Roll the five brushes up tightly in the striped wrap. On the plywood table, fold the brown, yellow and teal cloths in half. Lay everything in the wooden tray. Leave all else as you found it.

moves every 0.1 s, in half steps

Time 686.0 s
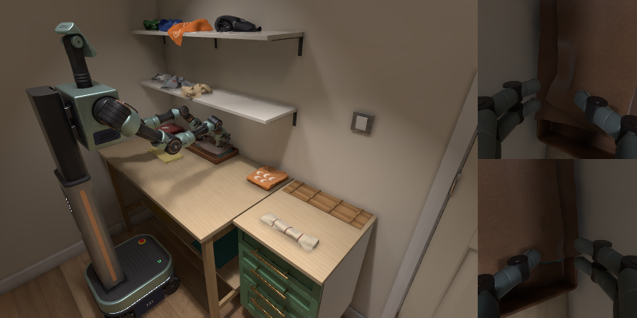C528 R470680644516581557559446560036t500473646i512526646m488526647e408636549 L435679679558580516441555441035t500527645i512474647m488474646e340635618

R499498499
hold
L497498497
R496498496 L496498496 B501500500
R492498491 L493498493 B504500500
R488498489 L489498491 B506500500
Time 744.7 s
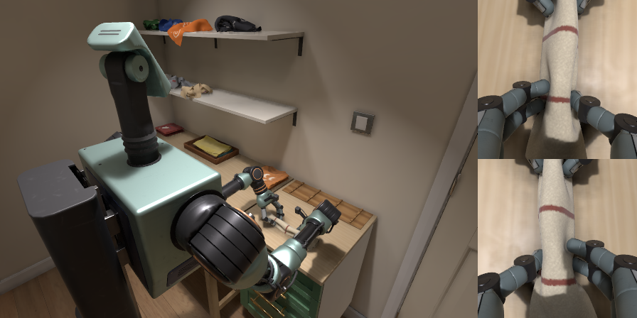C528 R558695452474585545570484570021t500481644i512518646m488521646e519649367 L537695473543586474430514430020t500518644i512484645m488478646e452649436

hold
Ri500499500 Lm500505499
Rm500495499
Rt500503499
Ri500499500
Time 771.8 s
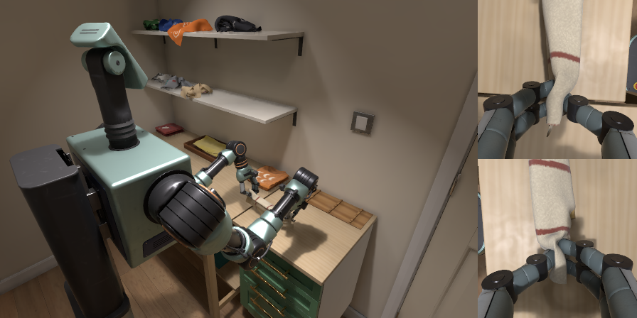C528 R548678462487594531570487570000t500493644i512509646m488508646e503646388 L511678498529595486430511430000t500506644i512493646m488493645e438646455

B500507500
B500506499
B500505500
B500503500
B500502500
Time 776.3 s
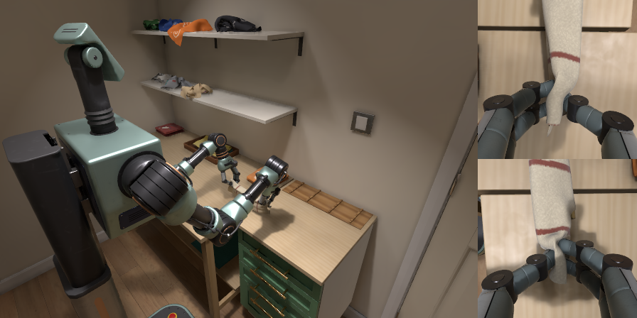C528 R526678484487594531570487570000t500493644i512509646m488508646e481646411 L489678520529595486430511430000t500506644i512493646m488493645e416646477

hold
B500501500
B500502500
B500504500
B500506500
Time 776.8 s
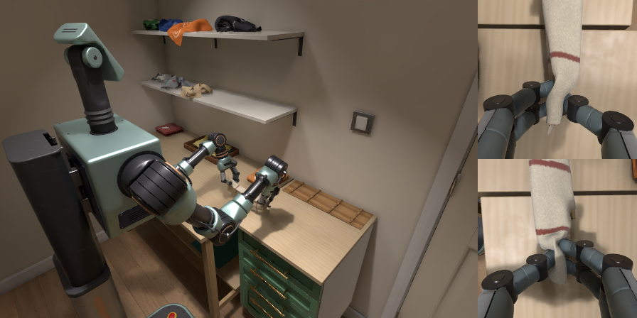C528 R526678484487594531570487570000t500493644i512509646m488508646e480646412 L488678521529595486430511430000t500506644i512493646m488493645e415646478

B500507500
B500508500
B500509500
B500510500
B500510500
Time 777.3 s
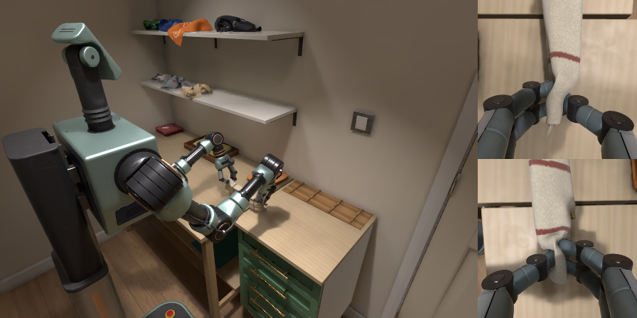C528 R522678488487594531570487570000t500493644i512509646m488508646e477646415 L485678524529595486430511430000t500506644i512493646m488493645e412646481

B499511500
B499510501
B500510500
B500509500
B500509500
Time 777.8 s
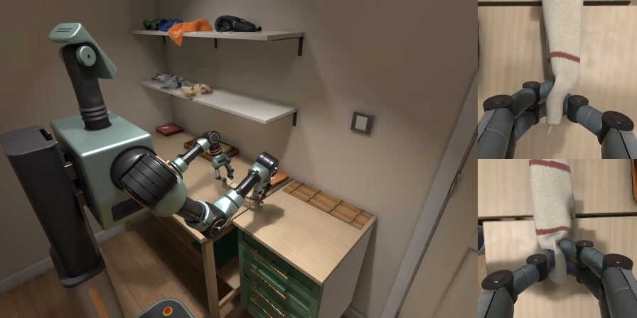C528 R518678492487594531570487570000t500493644i512509646m488508646e473646419 L481678528529595486430511430000t500506644i512493646m488493645e408646485

B500508500
B500506500
B500505500
hold
B500502500
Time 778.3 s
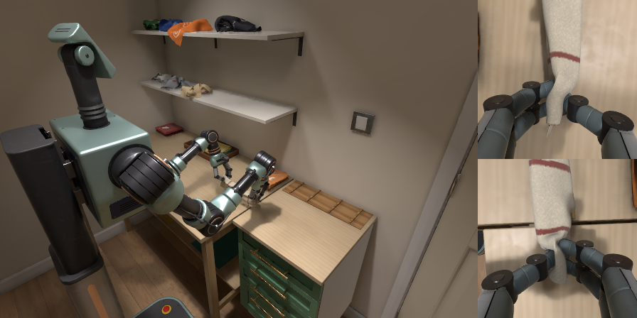C528 R516678494487594531570487570000t500493644i512509646m488508646e471646421 L479678530529595486430511430000t500506644i512493646m488493645e405646487

hold
B500502500
B500503500
B500504500
B500505500
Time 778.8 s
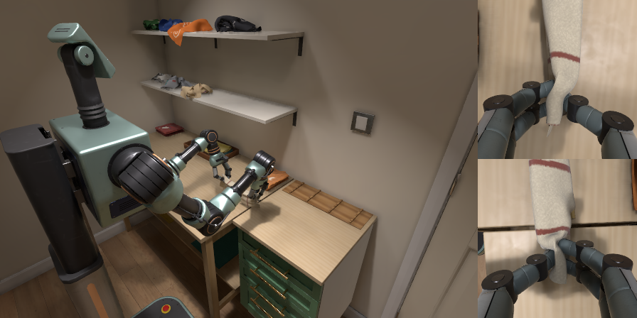C528 R515678495487594531570487570000t500493644i512509646m488508646e470646422 L478678531529595486430511430000t500506644i512493646m488493645e405646488

B500507500
B500508500
B500509500
B500510500
B500510500
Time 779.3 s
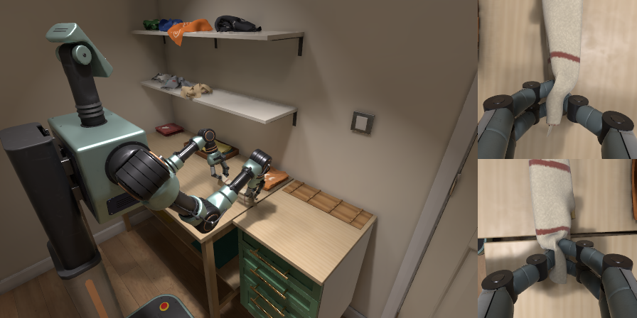C528 R512678498487594531570487570000t500493644i512509646m488508646e466646425 L474678535529595486430511430000t500506644i512493646m488493645e401646491

B500510500
B499510500
B499510500
B500509500
B500508500
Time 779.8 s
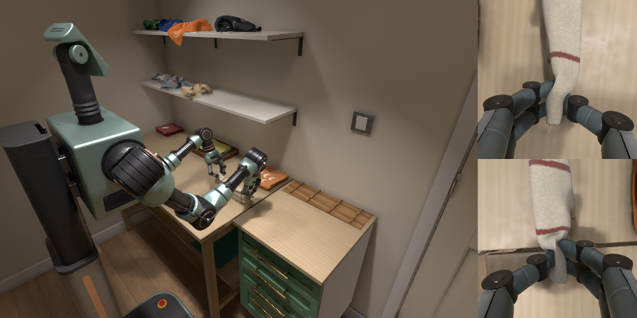C528 R508678502487594531570487570000t500493644i512509646m488508646e463646429 L471678538529595486430511430000t500506644i512493646m488493645e398646495

B500507500
B500506500
B500505500
hold
hold
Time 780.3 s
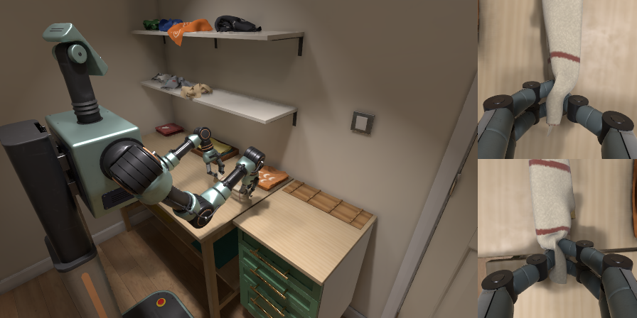C528 R506678504487594531570487570000t500493644i512509646m488508646e461646431 L469678540529595486430511430000t500506644i512493646m488493645e395646497

B500501500
B500502500
B500503500
B500505500
B500506500
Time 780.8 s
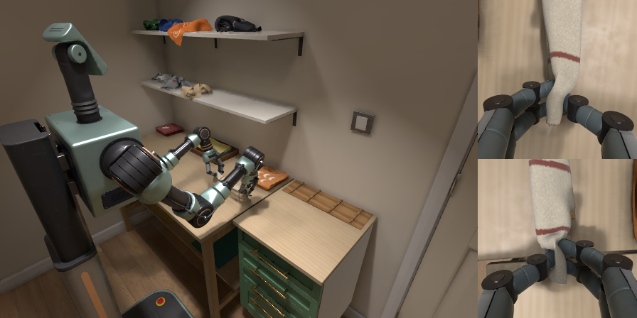C528 R505678505487594531570487570000t500493644i512509646m488508646e460646432 L468678541529595486430511430000t500506644i512493646m488493645e395646498

B500507500
B500508501
B500510500
B500510500
B500510500
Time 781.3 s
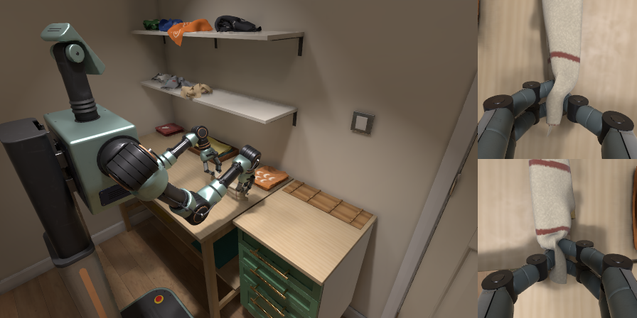C528 R501678509487594531570487570000t500493644i512509646m488508646e456646435 L464678545529595486430511430000t500506644i512493646m488493645e391646501

B500510500
B500510500
B500510500
B499510500
B499509500
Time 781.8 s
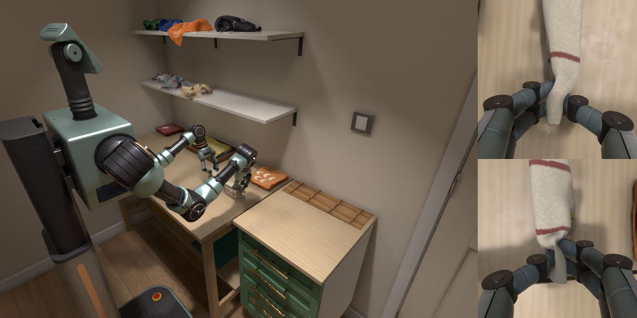C528 R498678512487594531570487570000t500493644i512509646m488508646e452646439 L460678549529595486430511430000t500506644i512493646m488493645e387646505

B500508500
B500507500
B500506500
B500504500
B500503500
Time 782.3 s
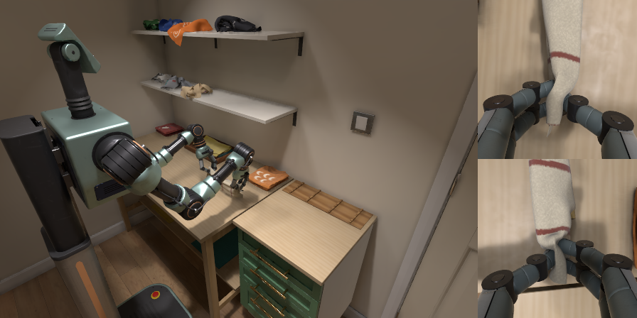C528 R495678515487594531570487570000t500493644i512509646m488508646e450646442 L458678551529595486430511430000t500506644i512493646m488493645e385646508

hold
hold
B500501500
B500503500
B500505500
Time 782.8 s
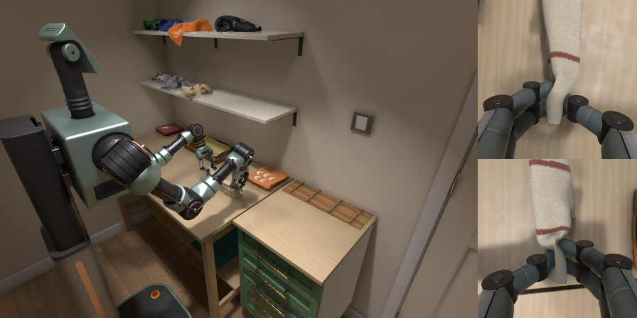C528 R495678515487594531570487570000t500493644i512509646m488508646e449646442 L458678551529595486430511430000t500506644i512493646m488493645e384646508

B500506500
B500507500
B500508500
B500509500
B500510500
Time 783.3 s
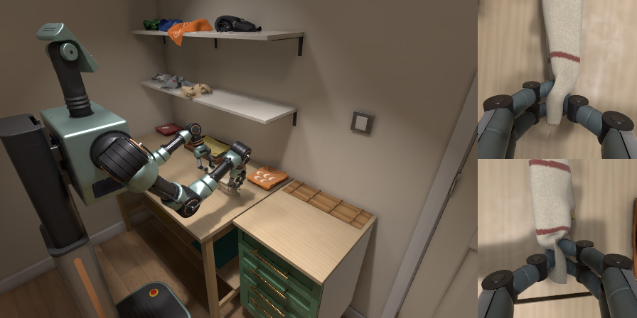C528 R492678518487594531570487570000t500493644i512509646m488508646e446646445 L454678554529595486430511430000t500506644i512493646m488493645e381646511

B500510500
B500510500
B500510500
B500510500
B499510501
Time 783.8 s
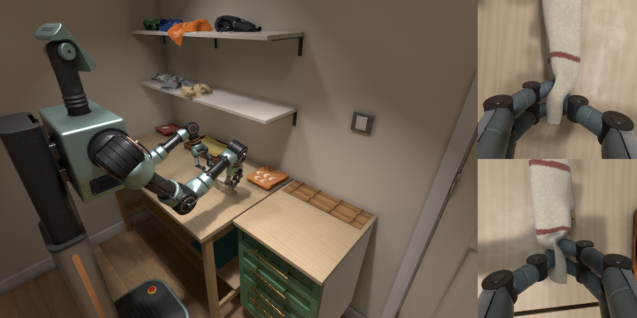C528 R488678522487594531570487570000t500493644i512509646m488508646e443646449 L451678558529595486430511430000t500506644i512493646m488493645e377646515

B499509501
B500508500
B500506500
B500505500
B500504500
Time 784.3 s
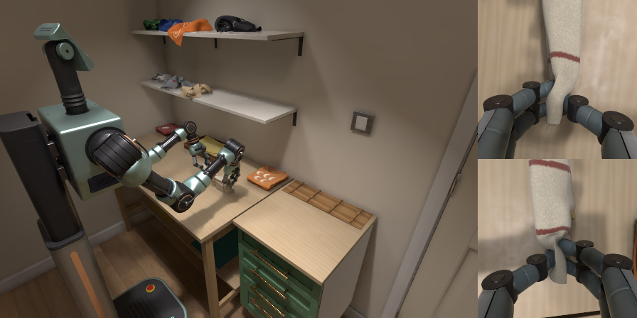C528 R485678525487594531570487570000t500493644i512509646m488508646e440646452 L448678561529595486430511430000t500506644i512493646m488493645e374646518

hold
hold
B500501500
B500502500
B500504500
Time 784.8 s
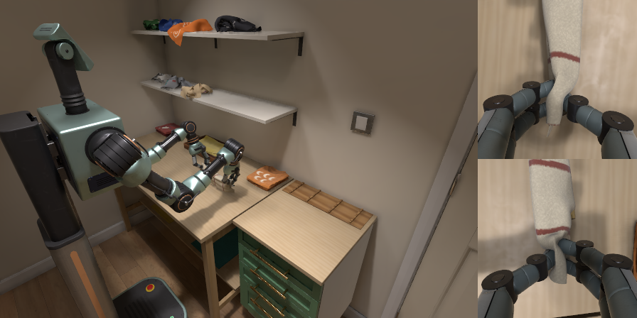C528 R484678526487594531570487570000t500493644i512509646m488508646e439646453 L447678562529595486430511430000t500506644i512493646m488493645e374646519

B500505500
B500506500
B500507500
B500509500
B500510500
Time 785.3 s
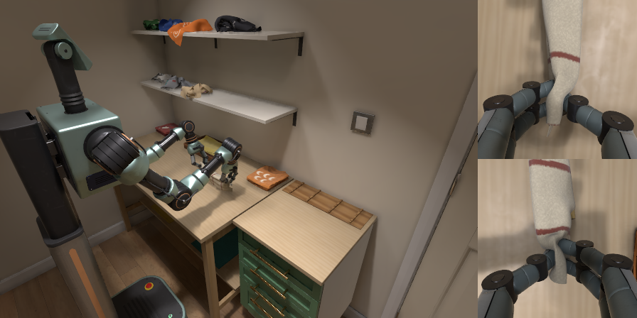C528 R482678528487594531570487570000t500493644i512509646m488508646e437646455 L445678564529595486430511430000t500506644i512493646m488493645e371646521

B500511500
B500511500
B500513500
B499514500
B499515500
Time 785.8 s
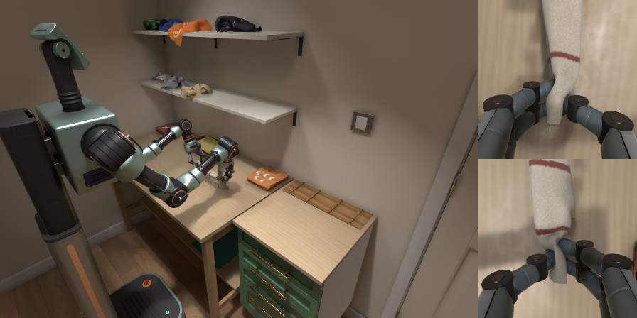C528 R477678533487594531570487570000t500493644i512509646m488508646e432646460 L440678569529595486430511430000t500506644i512493646m488493645e367646526

B500515500
B500516500
B500516500
B500516500
B500517500
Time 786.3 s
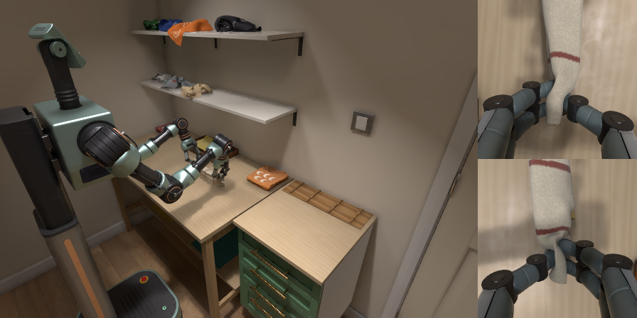C528 R471678539487594531570487570000t500493644i512509646m488508646e426646466 L434678575529595486430511430000t500506644i512493646m488493645e361646532

B500518500
B500517500
B499517500
B499517500
B500517500
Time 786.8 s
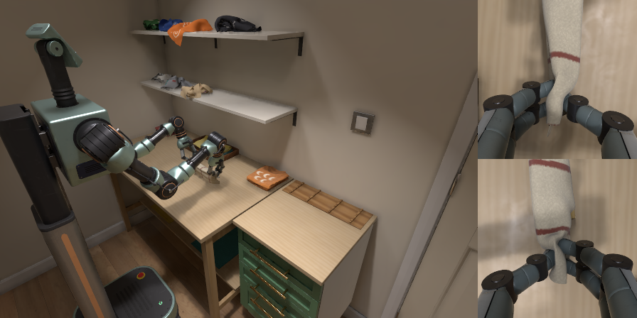C528 R464678546487594531570487570000t500493644i512509646m488508646e419646472 L426678582529595486430511430000t500506644i512493646m488493645e354646539

B500517500
B500516500
B500516500
B500515501
B500514500
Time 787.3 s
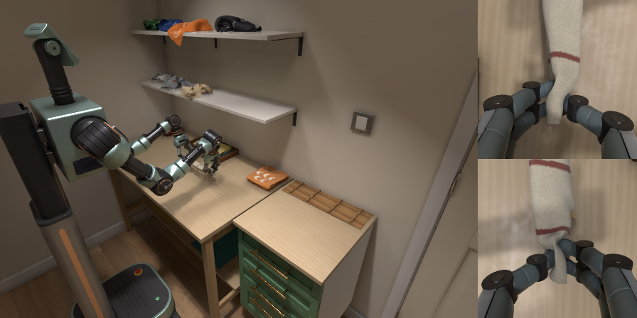C528 R458678552487594531570487570000t500493644i512509646m488508646e413646479 L421678588529595486430511430000t500506644i512493646m488493645e347646545

B500513500
B499513500
B499512500
B500510500
B500509500
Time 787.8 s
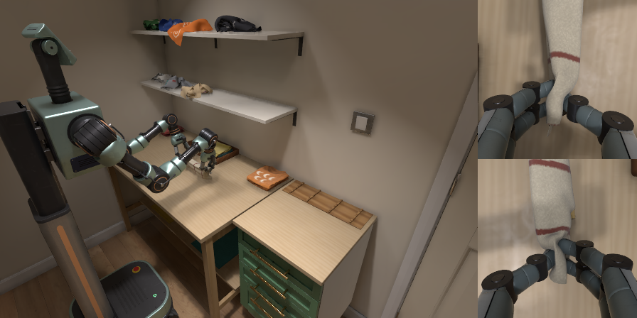C528 R453678557487594531570487570000t500493644i512509646m488508646e408646483 L416678593529595486430511430000t500506644i512493646m488493645e343646550

B500508500
B500507500
R499496499 B500506500
B500505500
hold
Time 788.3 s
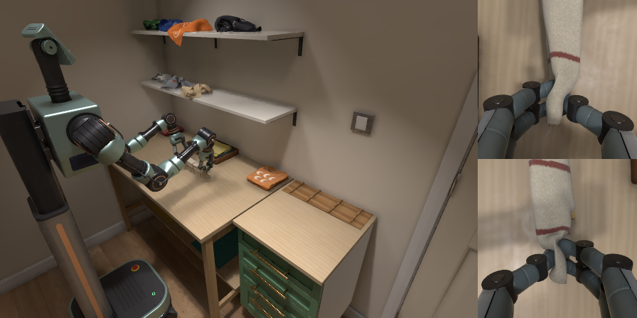C528 R451678559487594531570487570000t500493644i512509646m488508646e405646486 L413678595529595486430511430000t500506644i512493646m488493645e340646552

B500501500
hold
B500501500
B501502500
B502504500
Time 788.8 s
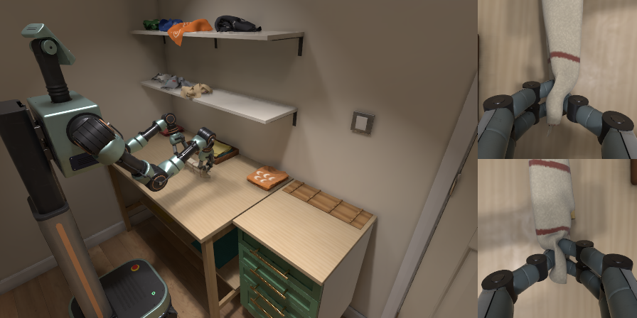C528 R450678560487594531570487570000t500493644i512509646m488508646e405646487 L413678596529595486430511430000t500506644i512493646m488493645e340646553

B503505500
B503505500
B503506500
B504507500
B504508500
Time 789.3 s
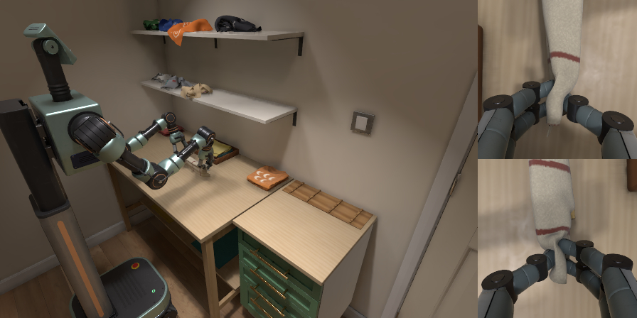C528 R449678564487594531570487570000t500493644i512509646m488508646e404646490 L412678600529595486430511430000t500506644i512493646m488493645e339646556

B505509500
B505509500
B505509500
B505509500
B505509500
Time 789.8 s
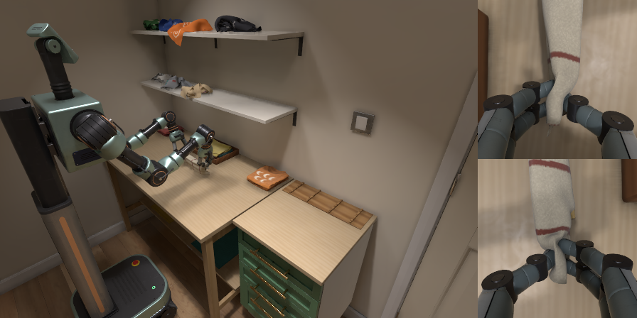C528 R448678569487594531570487570000t500493644i512509646m488508646e403646496 L411678605529595486430511430000t500506644i512493646m488493645e337646562

B505508500
B504508500
B504508500
B504508500
B504507500
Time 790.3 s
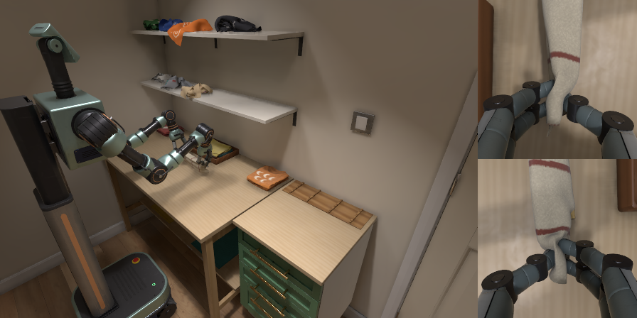C528 R447678573487594531570487570000t500493644i512509646m488508646e401646500 L409678609529595486430511430000t500506644i512493646m488493645e336646567

B503506500
B503505500
B502503500
B501502500
hold
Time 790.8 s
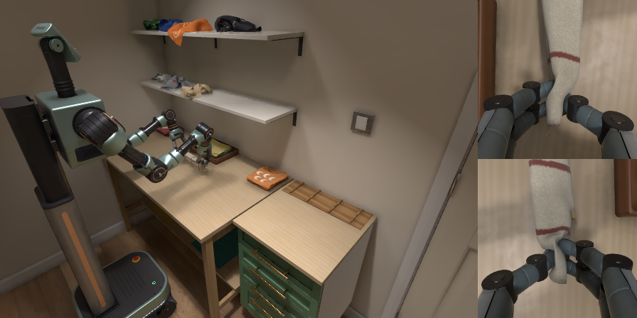C528 R446678576487594531570487570000t500493644i512509646m488508646e401646503 L409678612529595486430511430000t500506644i512493646m488493645e335646569

hold
B501501500
B502503500
B502505500
B503506500
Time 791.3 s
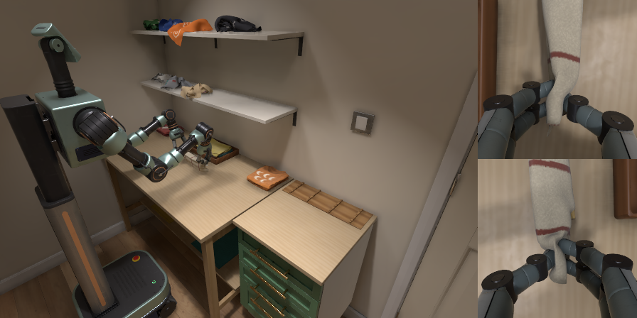C528 R445678578487594531570487570000t500493644i512509646m488508646e400646504 L408678614529595486430511430000t500506644i512493646m488493645e335646570

B504506499
B504507499
B504508500
B505509500
B505509500
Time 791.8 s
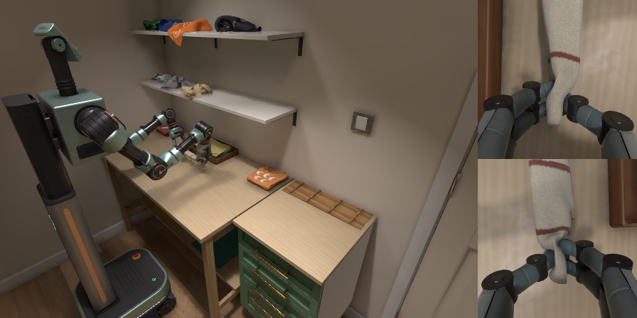C528 R444678582487594531570487570000t500493644i512509646m488508646e399646509 L407678618529595486430511430000t500506644i512493646m488493645e334646575

B505509500
B505509500
B505508500
B504507500
B503507500
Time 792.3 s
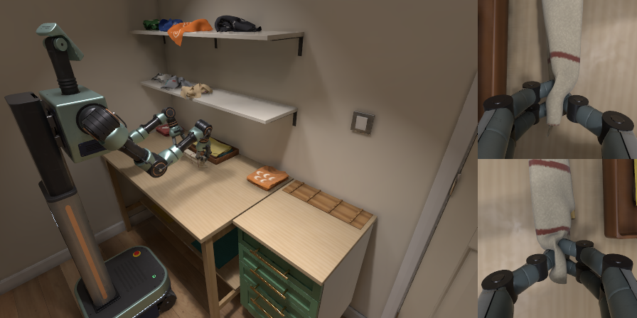C528 R443678587487594531570487570000t500493644i512509646m488508646e398646514 L406678623529595486430511430000t500506644i512493646m488493645e332646580

B503506500
B503505500
hold
B501502500
hold
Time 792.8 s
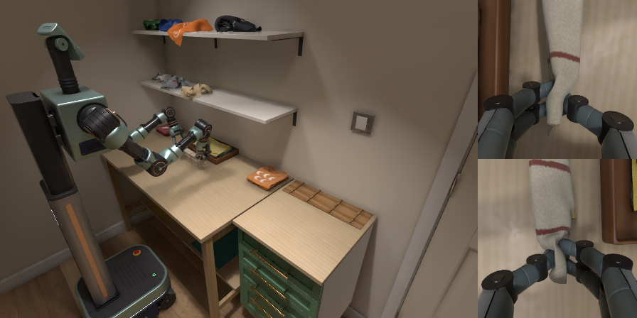C528 R442678589487594531570487570000t500493644i512509646m488508646e397646516 L405678625529595486430511430000t500506644i512493646m488493645e332646582

hold
B501502500
B502504500
B503505500
B503505500
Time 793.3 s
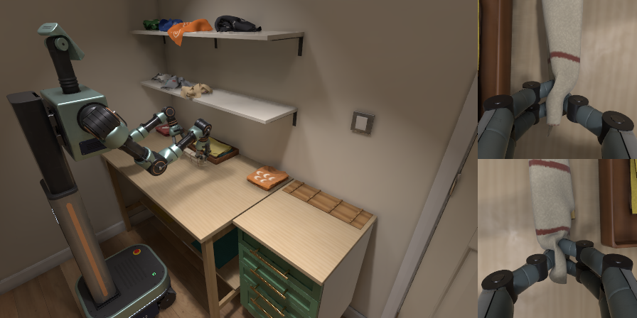C528 R442678591487594531570487570000t500493644i512509646m488508646e396646518 L405678627529595486430511430000t500506644i512493646m488493645e331646584

B503506500
B504507500
B505508500
B505509500
B505509500
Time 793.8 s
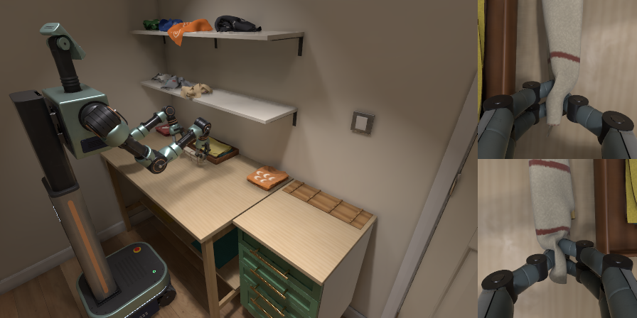C528 R441678595487594531570487570000t500493644i512509646m488508646e395646522 L404678631529595486430511430000t500506644i512493646m488493645e330646588

B505509500
B504509500
B504509499
B505508500
B505508500
